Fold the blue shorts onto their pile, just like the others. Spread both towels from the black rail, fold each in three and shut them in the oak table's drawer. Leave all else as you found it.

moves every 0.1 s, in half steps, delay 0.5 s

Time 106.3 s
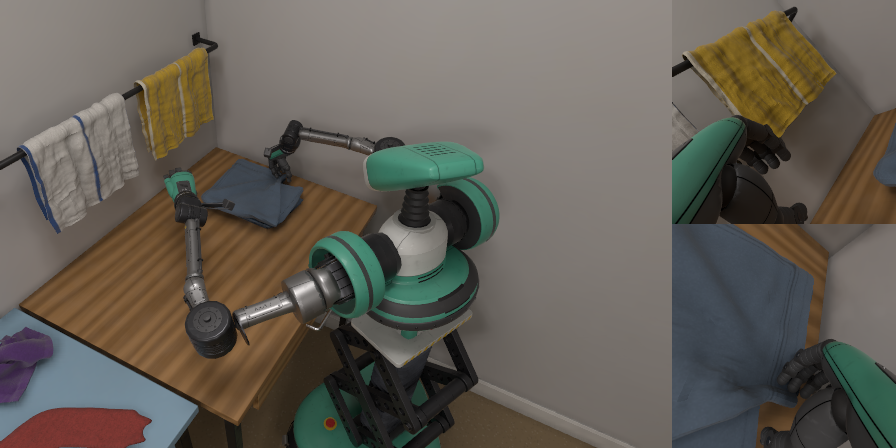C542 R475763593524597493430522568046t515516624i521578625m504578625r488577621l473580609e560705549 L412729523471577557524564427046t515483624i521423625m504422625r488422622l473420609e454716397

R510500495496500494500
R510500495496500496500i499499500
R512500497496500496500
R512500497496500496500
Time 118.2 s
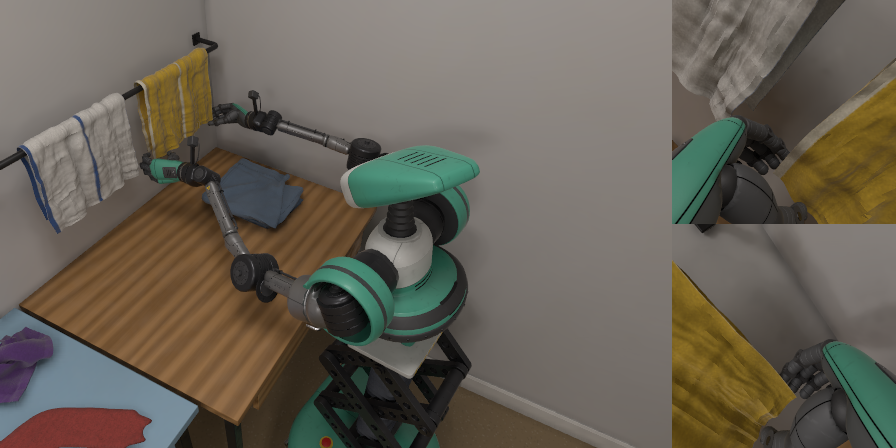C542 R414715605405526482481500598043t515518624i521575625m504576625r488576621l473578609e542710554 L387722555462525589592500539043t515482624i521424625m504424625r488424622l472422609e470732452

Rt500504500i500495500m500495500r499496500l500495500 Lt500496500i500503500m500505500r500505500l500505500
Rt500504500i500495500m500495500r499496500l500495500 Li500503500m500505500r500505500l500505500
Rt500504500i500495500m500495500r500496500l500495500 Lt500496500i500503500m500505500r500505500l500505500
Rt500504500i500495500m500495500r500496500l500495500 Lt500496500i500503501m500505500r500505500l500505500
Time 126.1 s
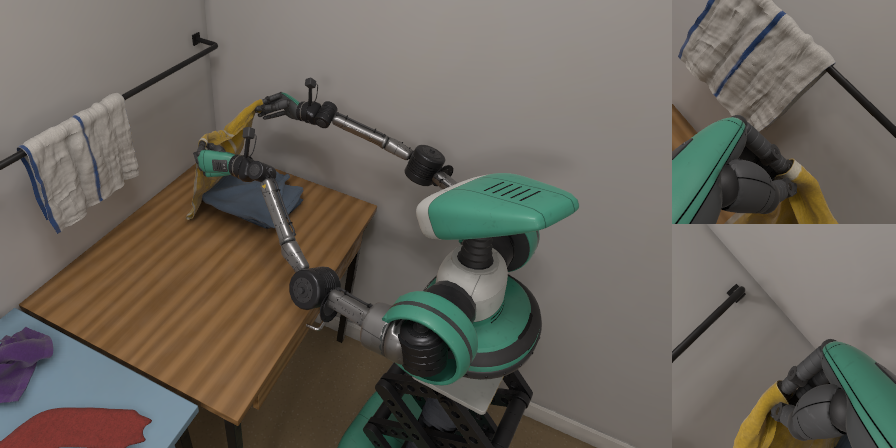C542 R457687582404520482481500598000t514542624i521551626m502546625r487547621l473549609e584700535 L427693533462519590592500539000t514458624i522450626m503453626r488453622l472451609e508721433

R520442491498500504500 L521438489
R520442491500500504500 L521440489504500502500
R520442491500500504500 L520440491504500502500i497521490
R518440491500500504500 L520440491504500502500
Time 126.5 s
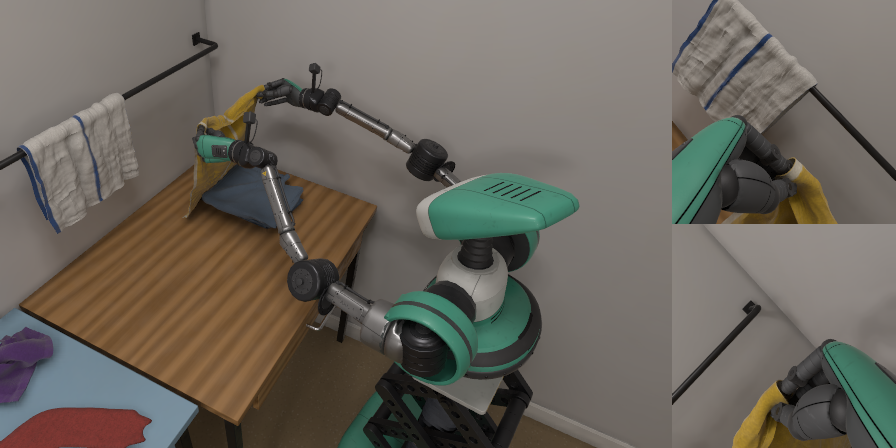C542 R459674581403517482481500598000t514542624i521551626m502546625r487547621l473549609e584695534 L429681532462516591592500539000t514458624i522450626m503453626r488453622l472451609e506714433

R518442491498500504500 L520438491504500502500e498470500
R520442491498500504500e510474497 L520440491e493460490
R520442491500500504500 L519440489504500502500e494460492
R520438491500500506500 L519438489
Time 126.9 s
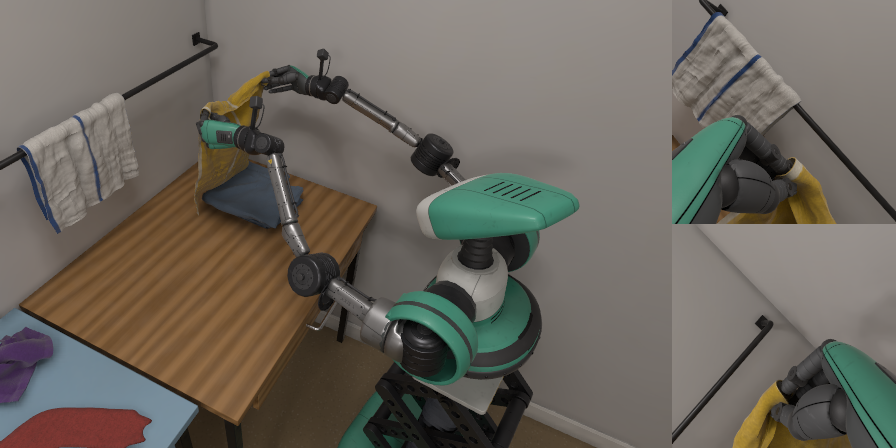C542 R463662579403514482481500598000t514542624i521551626m502546625r487547621l473549609e587691535 L433668530462514591592500539000t514458624i522450626m503453626r488453622l472451609e506710433

R518446491 L520446491504500502500
R512466495 L514464495
R504488498 L504488498
hold
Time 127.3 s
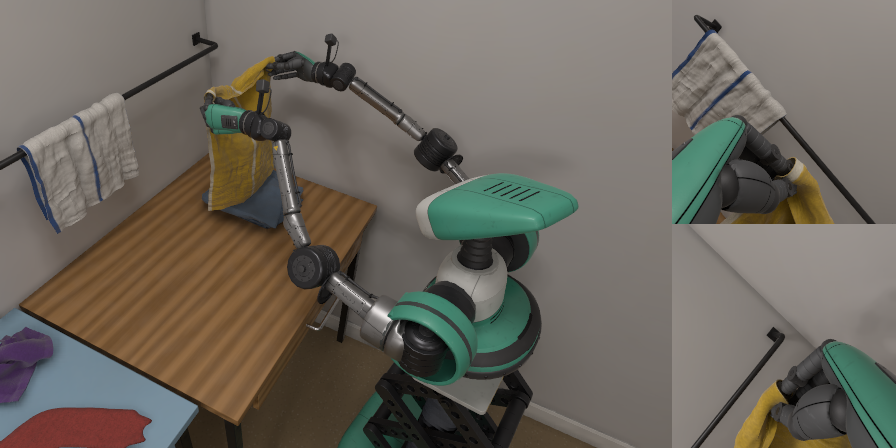C542 R467649578402511482481500598000t514542624i521551626m502546625r487547621l473549609e589686535 L437655528462511592592500539000t514458624i522450626m503452626r488453622l472451609e506703433

hold
hold
hold
hold
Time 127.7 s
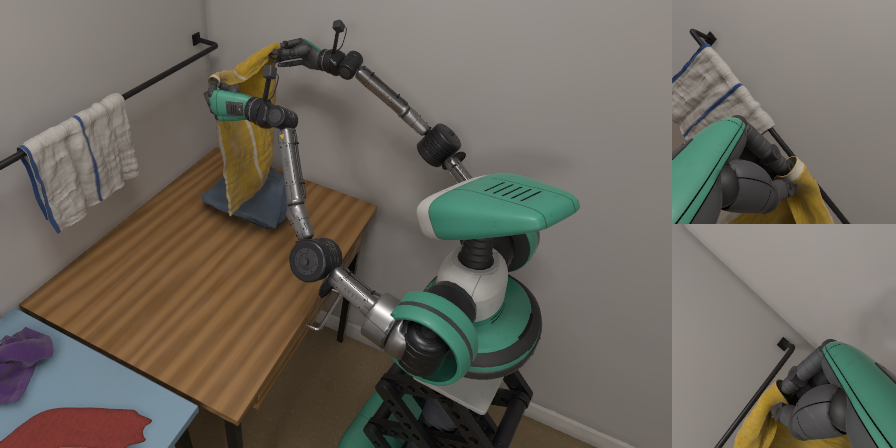C542 R470640576402509482482500598000t514542624i521551626m502546625r487547621l473549609e590682534 L440645527461508592592500539000t514458624i522450626m503452626r488453622l472451609e507697433

hold
hold
hold
hold
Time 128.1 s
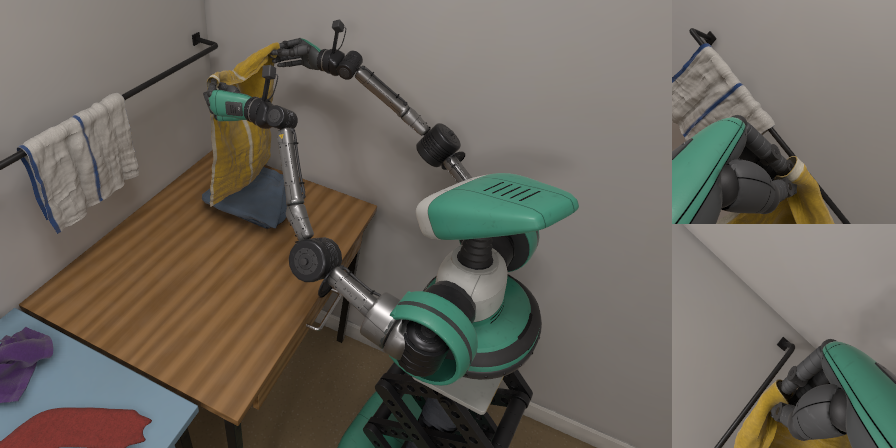C542 R470640576402509482482500598000t514542624i521551626m502546625r487547621l473549609e590682534 L440645527461508592592500539000t514458624i522450626m503452626r488453622l472451609e507697433

hold
hold
hold
hold
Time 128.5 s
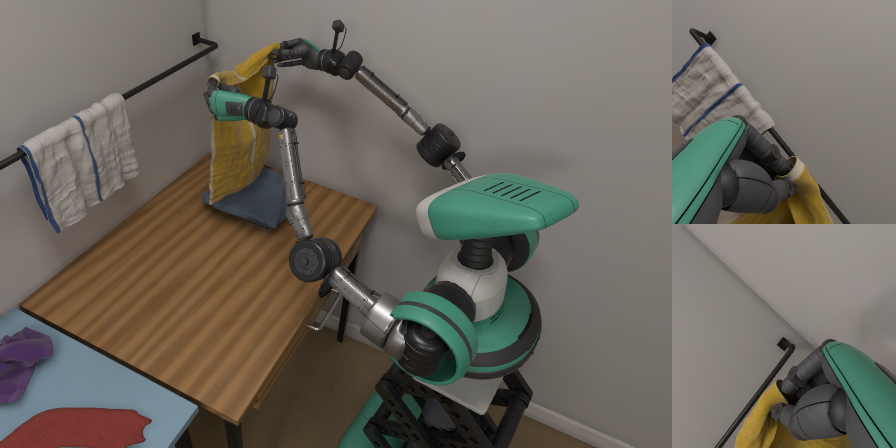C542 R470640576402509482481500598000t514542624i521551626m502546625r487547621l473549609e590682534 L440645527461508592592500539000t514458624i522450626m503452626r488453622l472451609e507697433

hold
hold
hold
hold
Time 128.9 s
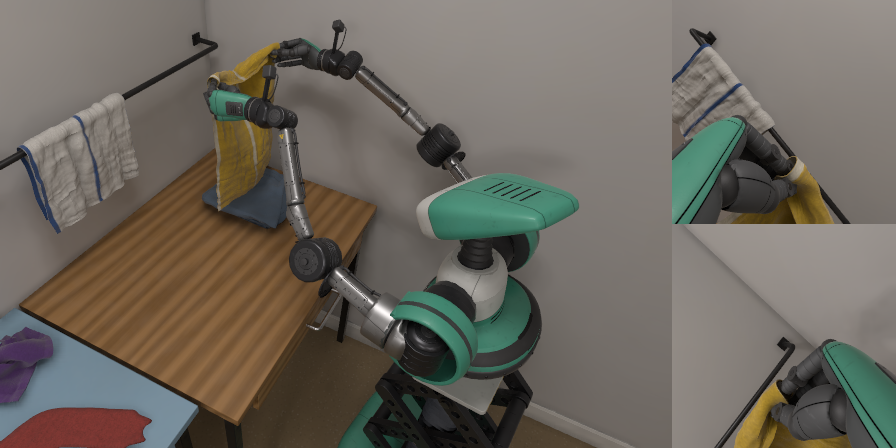C542 R470640576402509482482500598000t514542624i521551626m502546625r487547621l473549609e590682534 L440645527461508592592500539000t514458624i522450626m503452626r488453622l472451609e507697433

hold
hold
hold
hold
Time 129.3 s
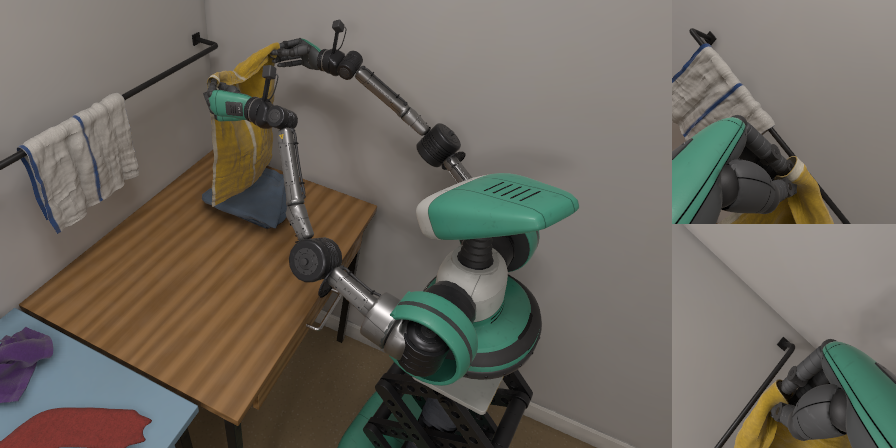C542 R470640576402509482482500598000t514542624i521551626m502546625r487547621l473549609e590682534 L440645527461508592592500539000t514458624i522450626m503452626r488453622l472451609e507697433

hold
hold
hold
hold
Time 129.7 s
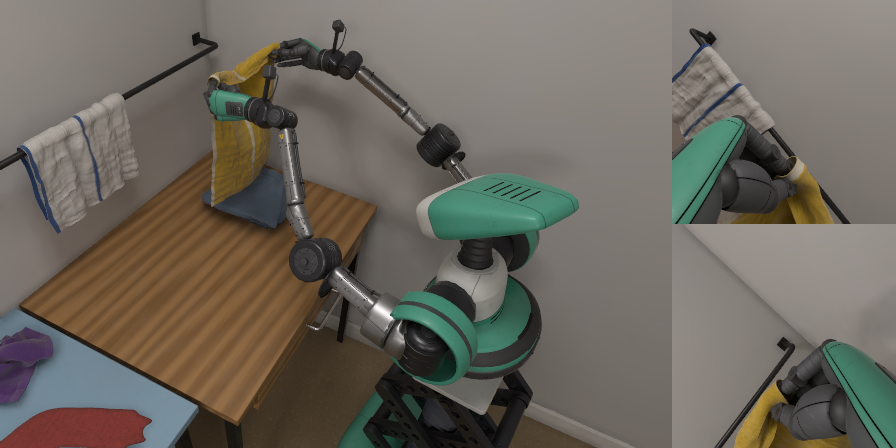C542 R470640576402509482482500598000t514542624i521551626m502546625r487547621l473549609e590682534 L440645527461508592592500539000t514458624i522450626m503452626r488453622l472451609e507697433

B502503501
B507510504
B513520508
R488502495500500500500 B520531511
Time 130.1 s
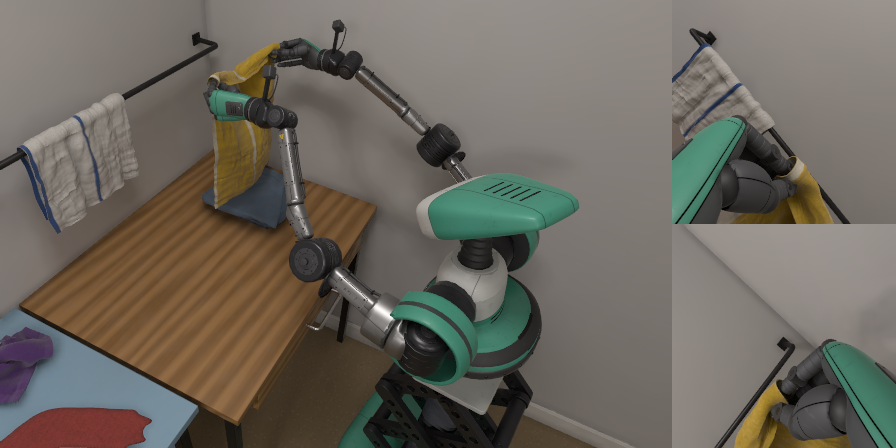C542 R470640576402509482482500598000t514542624i521551626m502546625r487547621l473549609e590682534 L440645527461508592592500539000t514458624i522450626m503452626r488453622l472451609e507697433

B526539514
B529544516
B529545518
B529544517
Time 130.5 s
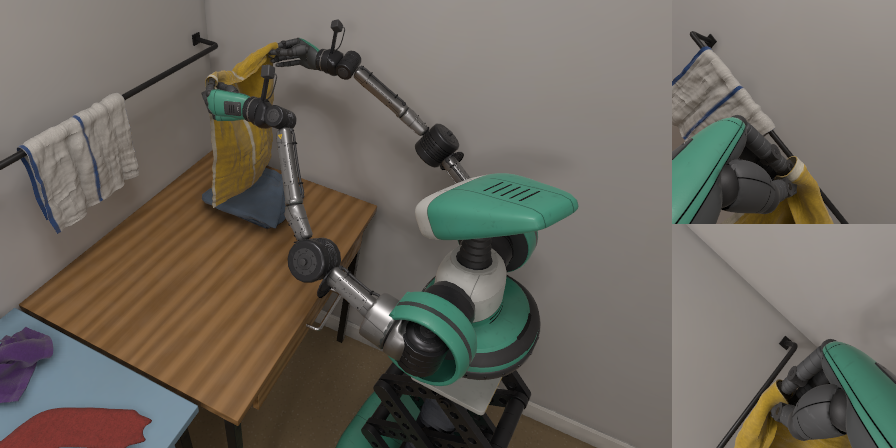C542 R468640575402509481481500598000t514542624i521551626m502546625r487547621l473549609e587682533 L438645525461508592592501539000t514458624i522450626m503452626r488453622l472451609e505697432

B526540515
B522533512
B516524509
B509514506
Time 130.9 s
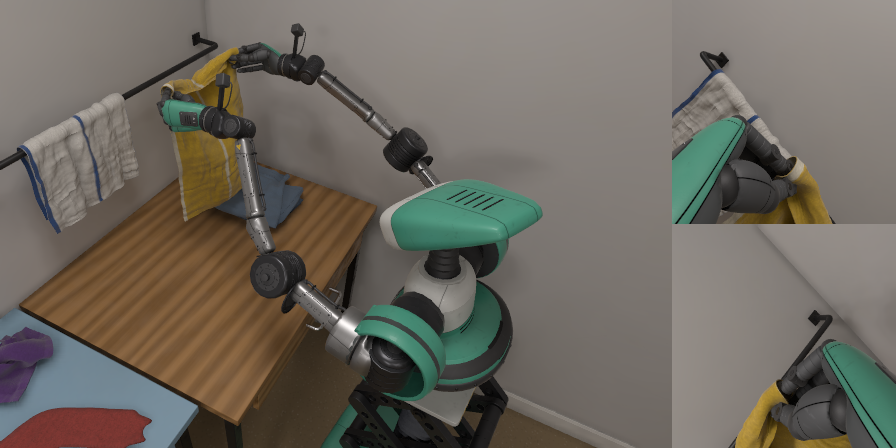C542 R439641560403509476476500597000t514542624i521551626m502546625r487547621l473549609e565682525 L412646509457509590590500544000t514458624i522450626m503452626r488453622l472451609e487697421

hold
hold
hold
hold
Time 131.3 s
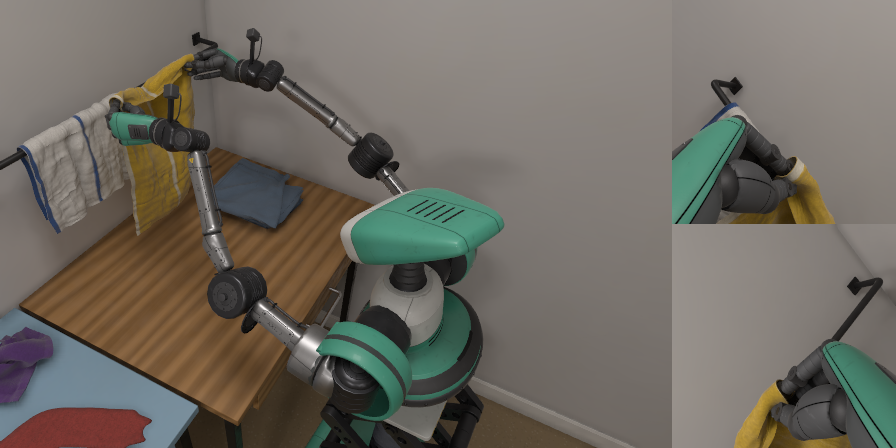C542 R415641545404509473472500596000t514542624i521551626m502546625r487547621l473549609e541682516 L390646493453508588588499547000t514458624i522450626m503453626r488453622l472451609e468697408

hold
hold
hold
hold
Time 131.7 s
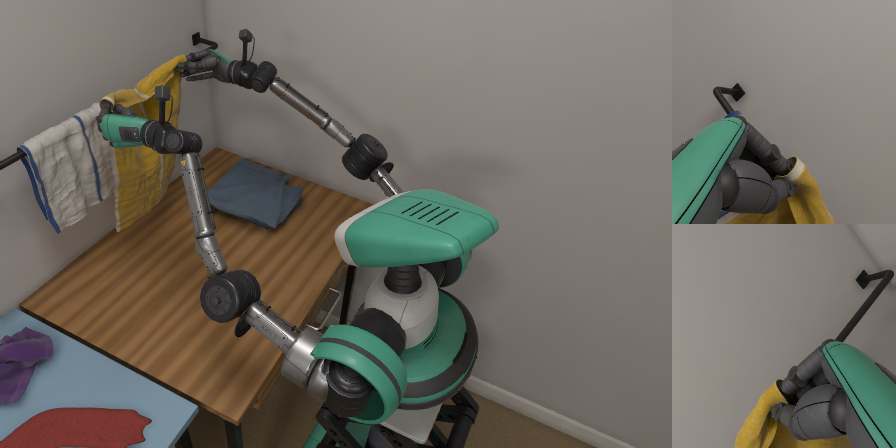C542 R414640544404509472472500596000t514543624i521551626m502546625r487547621l473549609e537682514 L389645492453508588588500548000t514458624i522450626m503453626r488453622l472451609e464697405

hold
hold
hold
hold
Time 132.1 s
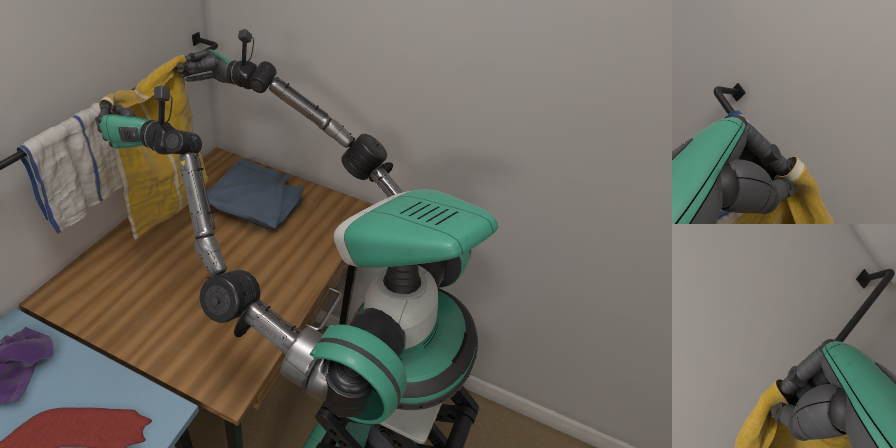C542 R413641543404509472472500596000t514543624i521551626m502546625r487547621l473549609e537682514 L388646492452509587588500548000t514458624i522450626m503453626r488453622l472451609e464697405

hold
hold
hold
hold
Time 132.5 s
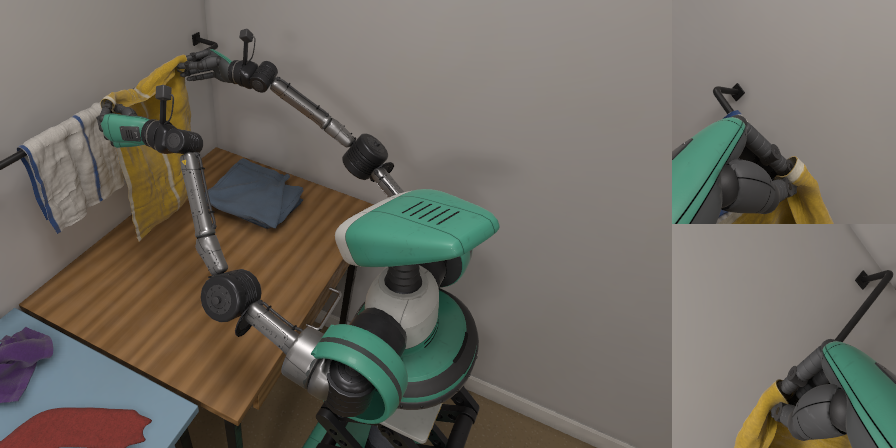C542 R413640544404509472472500596000t514543624i521551626m502546625r487547621l473549609e537682514 L389645492452508588588500548000t514458624i522450626m503453626r488453622l472451609e464697405

hold
hold
hold
hold
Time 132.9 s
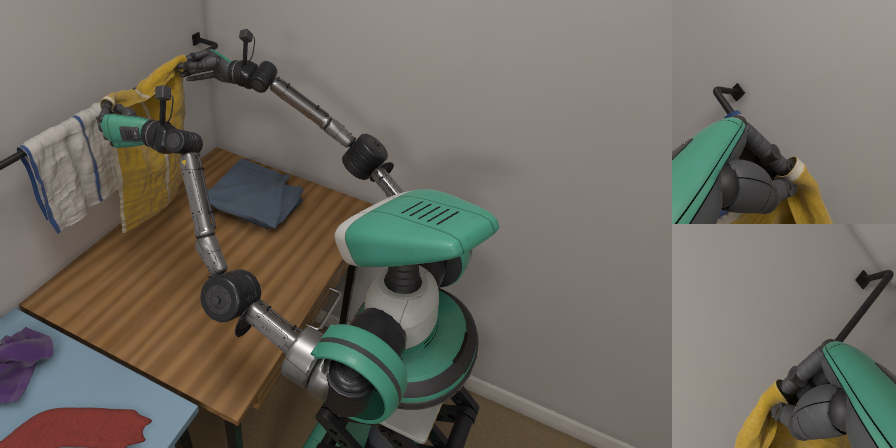C542 R413640544404509472472500596000t514543624i521551626m502546625r487547621l473549609e537682514 L389645492452508588588500548000t514458624i522450626m503453626r488453622l472451609e464697405

hold
hold
hold
hold
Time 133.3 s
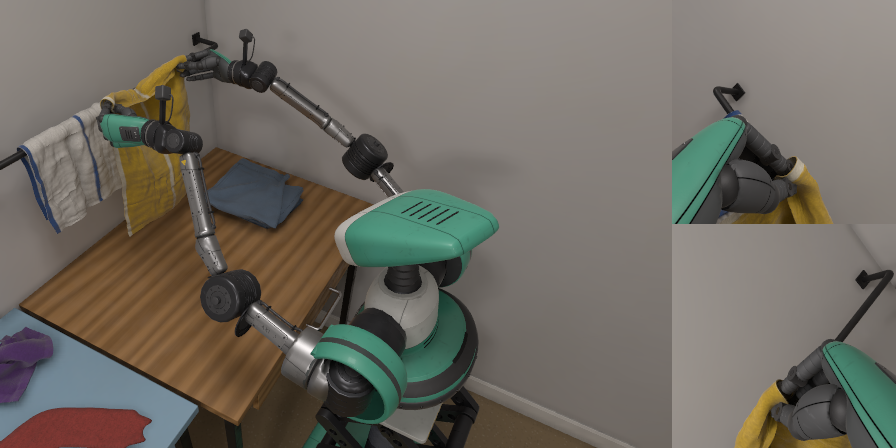C542 R413640544404509472472500596000t514543624i521551626m502546625r487547621l473549609e537682514 L388645492452508588588500548000t514458624i522450626m503453626r488453622l472451609e464697405

hold
hold
hold
hold
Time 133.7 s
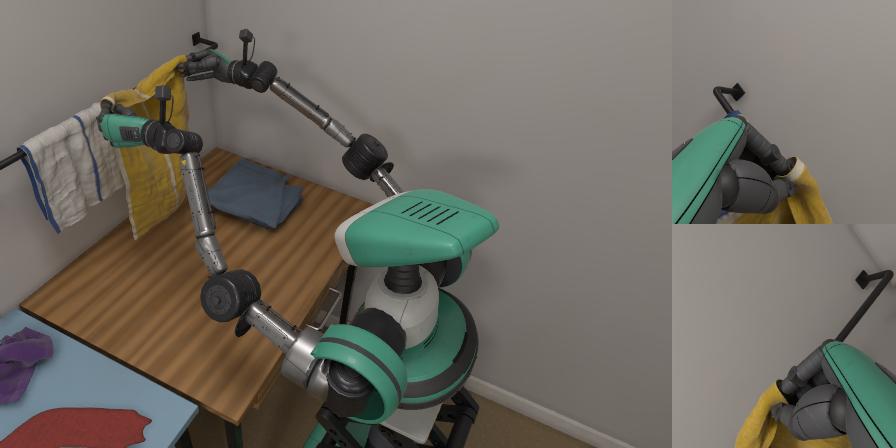C542 R413640544404509472472500596000t514543624i521551626m502546625r487547621l473549609e537682514 L388645492452508588588500548000t514458624i522450626m503453626r488453622l472451609e464697405

hold
hold
hold
hold
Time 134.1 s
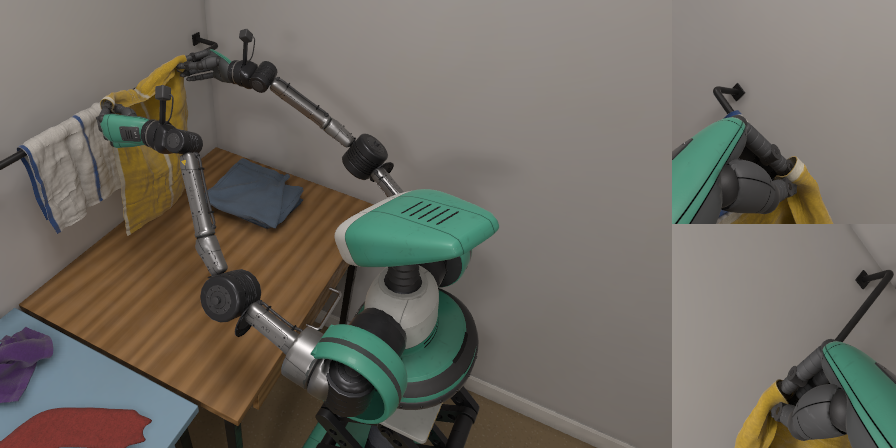C542 R413640544404509472472500596000t514543624i521551626m502546625r487547621l473549609e537682514 L388645492452508588588500548000t514458624i522450626m503453626r488453622l472451609e464697405

hold
hold
hold
hold
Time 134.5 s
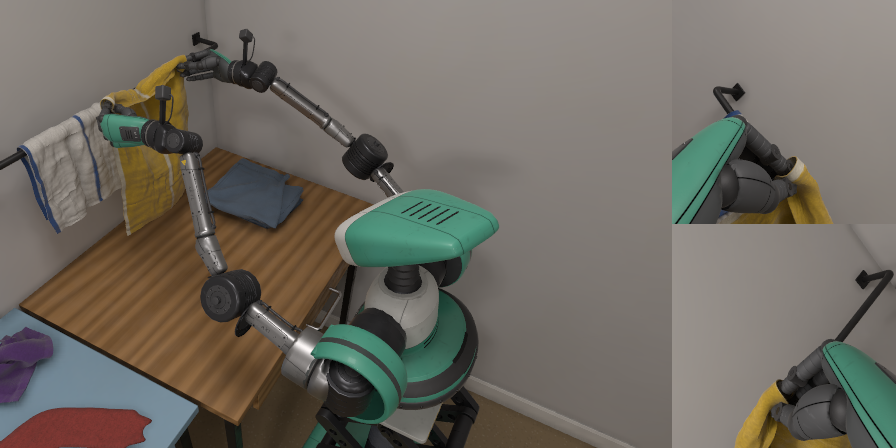C542 R413640544404509472472500596000t514543624i521551626m502546625r487547621l473549609e537682514 L388645492452508588588500548000t514458624i522450626m503453626r488453622l472451609e464697405

hold
hold
hold
hold
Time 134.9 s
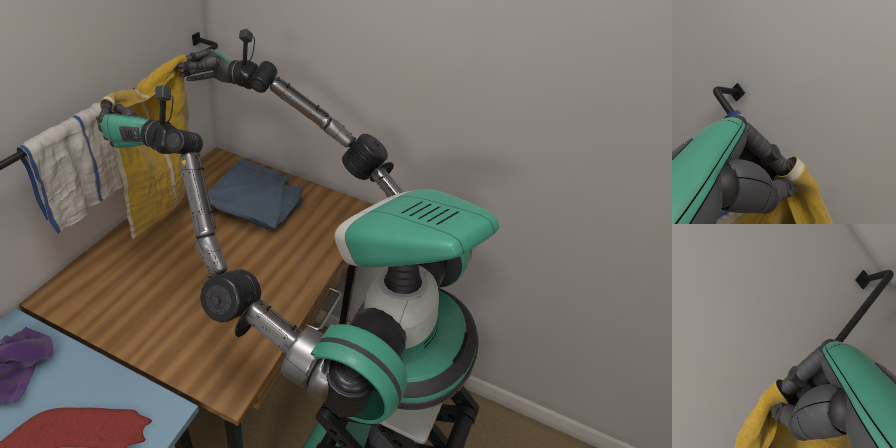C542 R413640544404509472472500596000t514543624i521551626m502546625r487547621l473549609e537682514 L388645492452508588588500548000t514458624i522450626m503453626r488453622l472451609e464697405

R491512482500500498500 L493512480498502500500
R484522465 L484522463496504498500
R478528457502500496500 L475528453496504498500
R478526457502500496500 L478526455498504498500
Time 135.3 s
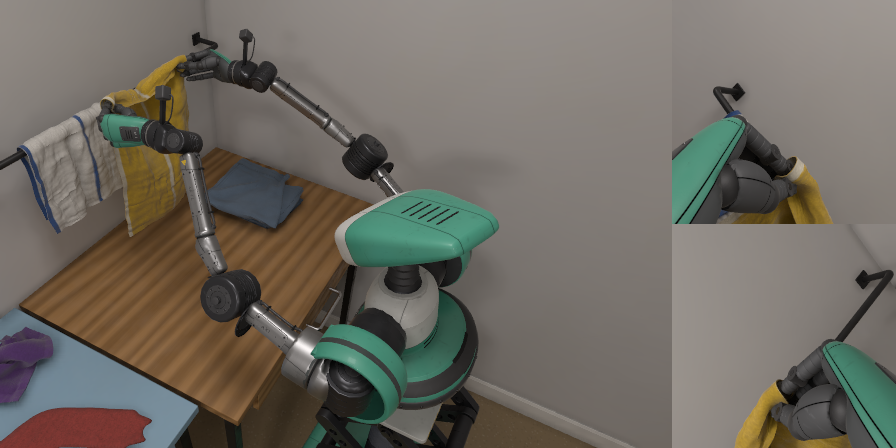C542 R413640544404509472472500596000t514543624i521551626m502546625r487547621l473549609e537682514 L388645492452508588588500548000t514458624i522450626m503453626r488453622l472451609e464697405

R480526457502500496500 L480526457498504498500
R482526459 L480526457496504498500e480524455
R482528459502500496500 L480526457496504498500e479520453
R480528457 L480526455496506498500
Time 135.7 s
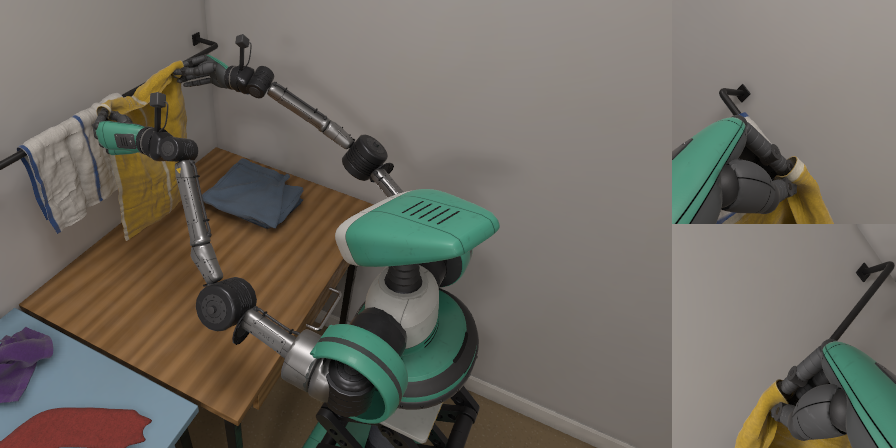C542 R411644539405510472472500596000t514543624i521551626m502546625r487547621l473549609e536683514 L386649487454510588589500546000t514458624i522450626m503453626r488453622l472451609e462701402

R478526457502498496500 L480528457
R480526459 L478526457496504500500
R482526459502500496500e489500491 L480526457496504498500
R482528463 L482526459496504498500
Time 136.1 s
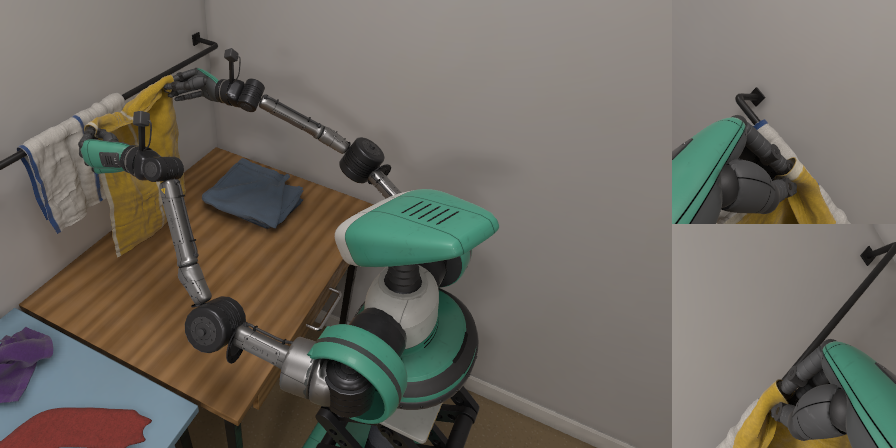C542 R407650530405513472472500596000t514543624i521551626m502546625r487547621l473549609e535685514 L382655478457513589590500544000t514458624i522450626m503453626r488453622l472451609e458707394

R491528474 L490530472
R499536490 L499536490500502500500
R504536502 L504538500
R506536502500500498500 L506536500498500500500
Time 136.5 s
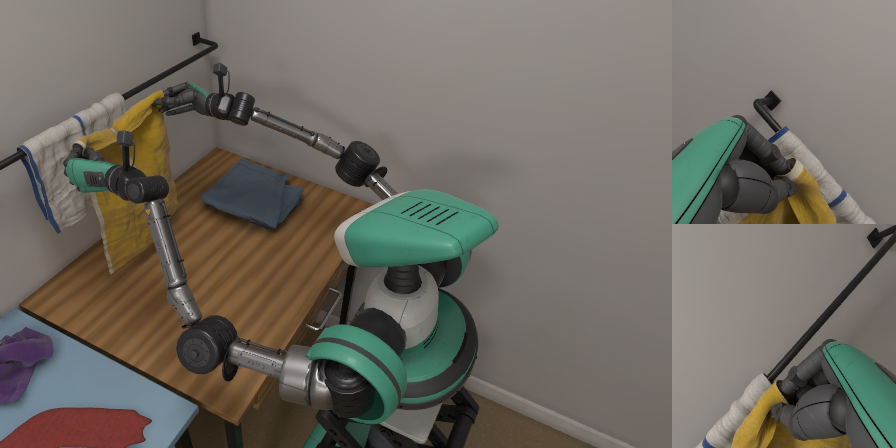C542 R402656521406516471471500596000t514543624i521551626m502546625r487547621l473549609e532687512 L377661468460516590591500541000t513457624i522450626m503452626r488453622l472451609e455713386

R516536493506496494500 L514534495492504502500
R525534487511492489500 L523534489486508503500
R529534486515490487500e531502526 L527534486482508503500e498516462
R529534486515490487500e529500522 L529534486480508505500
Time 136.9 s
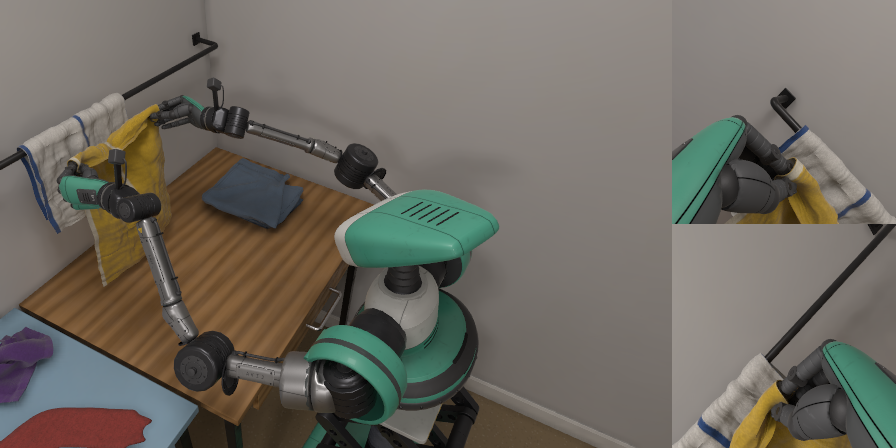C542 R400663516406517472471500596000t514543624i521551626m502546625r487547621l473549609e532689512 L375668464462517591592500539000t513457624i522450626m503452626r488453622l472451609e454718381

R531534486513490489500e529502522 L529534486480508505500
R531536484513490489500 L531534484482510503500
R533536484513490489500 L533534484482510503500
R535534484513492487500 L533532484482508503500
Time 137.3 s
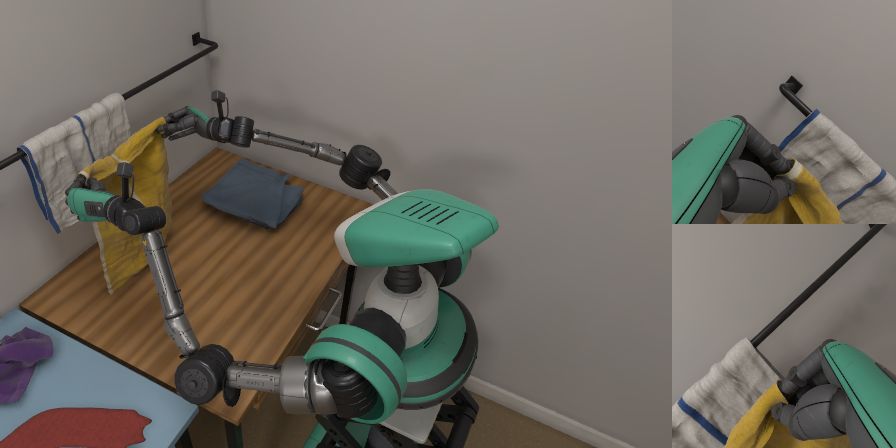C542 R404671515408523470468496595000t514543624i521551626m502546625r487547621l473549609e535692516 L379676462464523591593504536000t513457624i522450626m503452626r488453622l472451609e454724376

R535534484513492487500 L533534484482508503500
R533532482513490489500 L533534484484508503500
R533534482513490489500 L533534484484508503500
R533534482513492489500 L533532486482508503500
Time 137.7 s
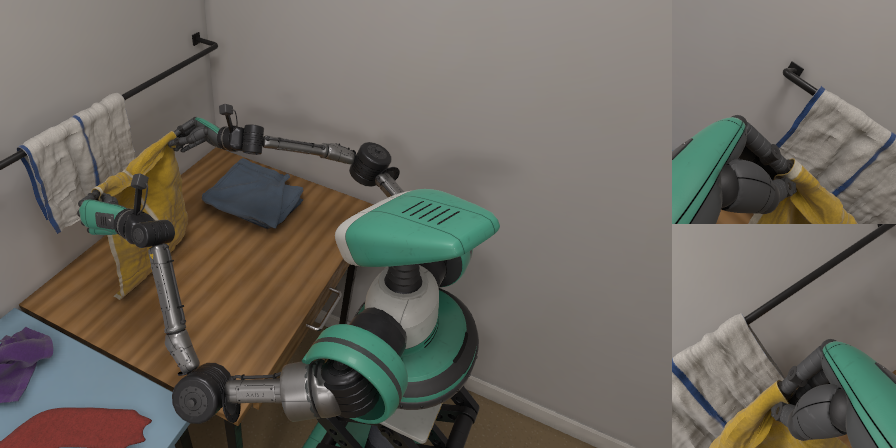C542 R411680512412534467461488591000t514543624i521551626m502546625r487547621l473549609e542693521 L386684459469534589595512529000t513457624i522450626m503452626r488453622l472451609e454728368

R533534484513492487500e527494511 L535534486482510503500
R533534484513490487500 L533532484482508503500
R533534482513490489500 L533534484482508503500
R533534482511492489500 L533532486482508505500
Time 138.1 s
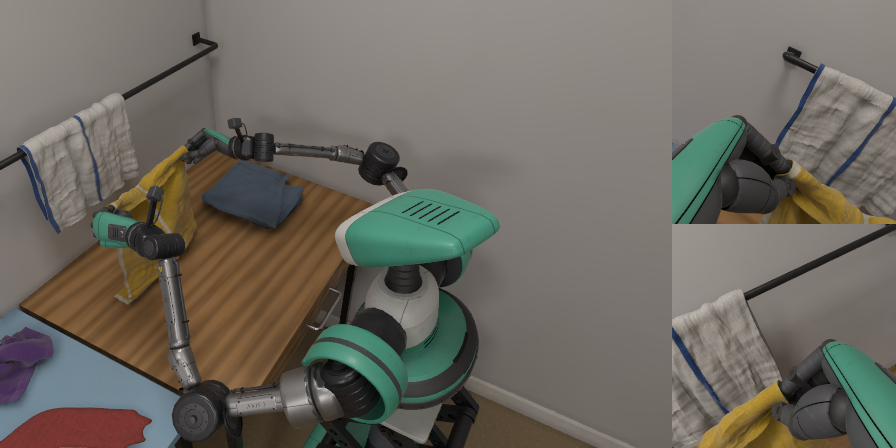C542 R418687508417544466455483587000t514543623i521551626m502546625r487547621l473549609e549694525 L393692455473544585596517521000t513457624i522450626m503452626r488453622l472451609e456731361

R533534482513492489500 L533534486482508503500e508500464
R533534482513490487500 L533532484482510503500
R533534482513490487500 L533534484482510503500
R533536482513492489500 L533536486484508503500
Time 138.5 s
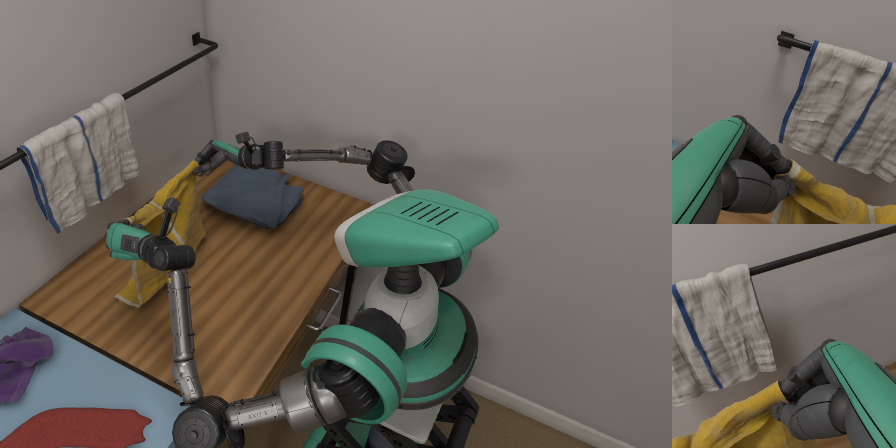C542 R425696505423555466448478582000t514543623i521551626m502546625r487547621l473549609e555694527 L400700452477555580597522513000t513457624i522450626m503452626r488453622l472451609e457734354

R533536482513492489500 L533536486484508503500
R533534482513490487500 L535534486482508503500
R533534482513490487500 L535534486482508503500
R533534482513492489500e518494503 L533532486482508505500
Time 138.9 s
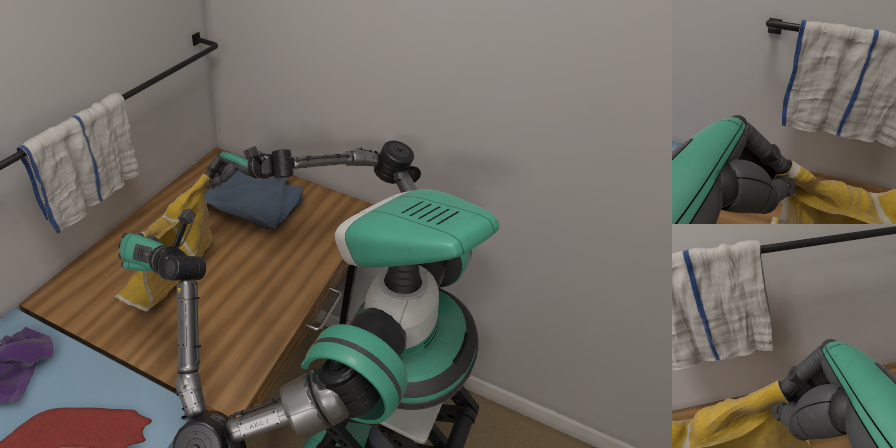C542 R433704501430564468441474577000t514543623i521551626m502546625r487547621l473549609e560695529 L408708449480564574597526504000t513457624i522450626m503452626r488453622l472451609e458734347

R533536482511492489500 L533534486482508503500
R531532484511492489500 L531532486484508503500
R522520491508494492500 L520520491490506503500
R508506496 L508506498496502500500
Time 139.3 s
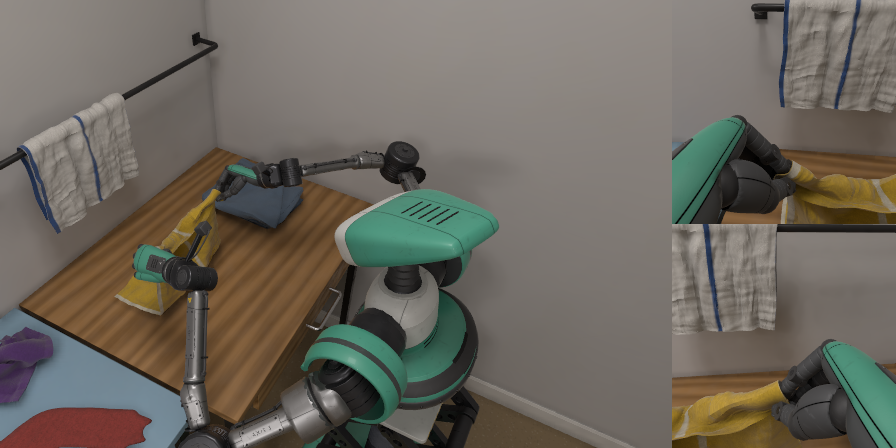C542 R440712498438572471434472570000t514543623i521551626m502546625r487547621l473549609e564696531 L415716445482572567596528495000t513456624i522449626m503452626r488453622l472451609e461735341

hold
R498500500500500500500
hold
hold
